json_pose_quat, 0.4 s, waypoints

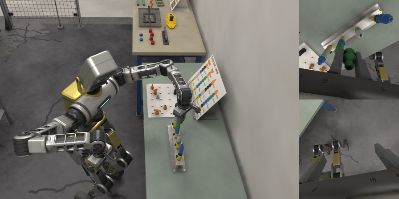R 335 -315 1094, 0 0 -100, 0 -100 0, 110. L 493 200 1020, 0 1 -100, -25 -97 -1, 25. Base. Camera 829 -810 2193, -34 63 -70, 86 50 3
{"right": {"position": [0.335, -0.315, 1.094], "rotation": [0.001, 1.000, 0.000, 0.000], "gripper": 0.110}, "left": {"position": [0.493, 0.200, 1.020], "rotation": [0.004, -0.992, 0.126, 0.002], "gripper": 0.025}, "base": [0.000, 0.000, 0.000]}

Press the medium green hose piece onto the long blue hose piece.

{"right": {"position": [0.334, -0.315, 1.094], "rotation": [0.000, 1.000, 0.000, 0.000]}, "left": {"position": [0.545, 0.118, 1.015], "rotation": [0.004, -0.992, 0.127, -0.002], "gripper": 0.000}}
